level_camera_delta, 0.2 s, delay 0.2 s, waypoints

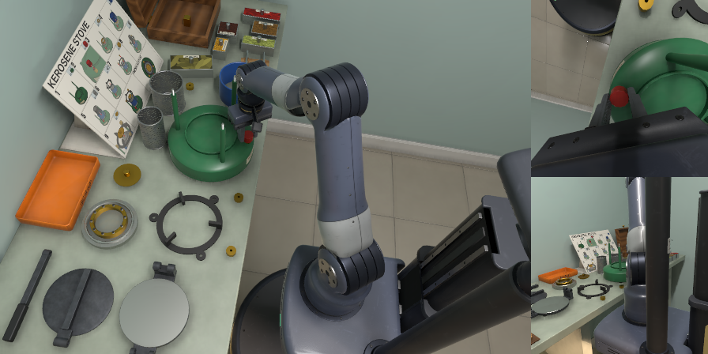R 37 939 743, 0 100 0, -88 0 -47, 32. Base. Camera 1035, 8 84 54, 100 -9 0

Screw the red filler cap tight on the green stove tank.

R500500500500575500497 B500500500
